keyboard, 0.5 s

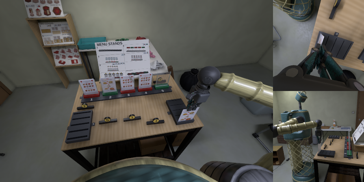R 323 538 416, 0 100 0, -17 0 98, 1. Base. Head -19 44. Camera 673, 0 69 72, 100 0 0

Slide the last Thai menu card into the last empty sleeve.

> a11 r72 w39 x1
